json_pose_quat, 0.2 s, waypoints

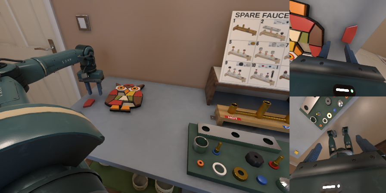R 349 -46 352, 0 0 -100, 0 -100 0, 110. L 327 664 57, 2 0 -100, -63 77 -1, 46. Base. Head 45 34. Camera 92 62 437, 58 58 -57, 71 -71 0
{"right": {"position": [0.349, -0.046, 0.352], "rotation": [0.000, -1.000, 0.000, 0.001], "gripper": 0.110}, "left": {"position": [0.327, 0.664, 0.057], "rotation": [0.008, -0.336, 0.942, -0.002], "gripper": 0.046}, "base": [0.000, 0.000, 0.000], "head": [0.785, 0.601]}

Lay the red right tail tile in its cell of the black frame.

{"left": {"position": [0.293, 0.669, 0.049], "rotation": [0.004, -0.303, 0.953, -0.004], "gripper": 0.049}}
